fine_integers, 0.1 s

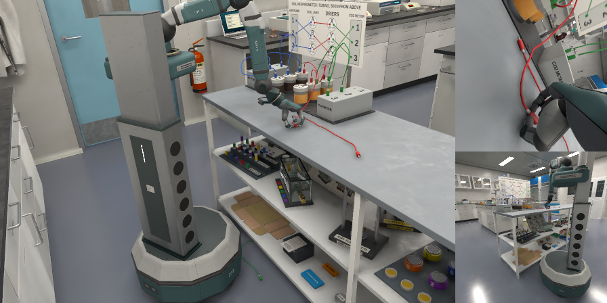R 292 -481 798, -23 -33 -91, 81 -58 1, 2, tips 18 34 105, 19 59 107, 6 44 67. Base. Camera -1047 -1131 1437, 71 55 -44, 58 -81 -8
29154,-48126,79808,25739,13249,-5393,223,1847,3390,10545,1885,5859,10677,638,4367,6728,0,0,0

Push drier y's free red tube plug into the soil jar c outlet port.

29103,-48289,79724,23453,14385,-6922,108,1815,3445,10521,1915,5753,10668,636,4368,6717,3,0,3
